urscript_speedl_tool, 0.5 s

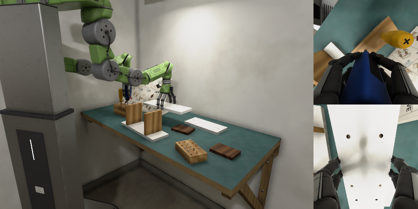R 68 388 1316, 1 100 -1, 69 0 72, 113, tips 19 -65 148, 18 64 148, -18 64 147, -18 -65 147. L -213 340 1423, 0 100 0, 1 0 100, 19, tips 19 17 145, 18 -18 146, -18 -18 146, -18 18 146. Base. Camera 503, 0 28 96, 100 0 0

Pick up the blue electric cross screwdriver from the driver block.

speedl(in_tool([0.000, 0.027, -0.021, 0.00, 0.00, 0.00]), a=5) # right
rq_move(57) # right
set_thumb([0.000, 0.000, 0.000]) # right
set_index([0.000, 0.000, 0.000]) # right
set_middle([0.000, 0.000, 0.000]) # right
set_ring([0.000, 0.000, 0.000]) # right
speedl(in_tool([-0.001, -0.001, -0.134, 0.00, 0.00, 0.00]), a=5) # left
rq_move(249) # left
set_thumb([0.000, -0.016, -0.014]) # left
set_index([0.000, 0.018, -0.022]) # left
set_middle([0.000, 0.018, -0.022]) # left
set_ring([0.000, -0.018, -0.022]) # left
set_base([0.000, 0.000, 0.000])
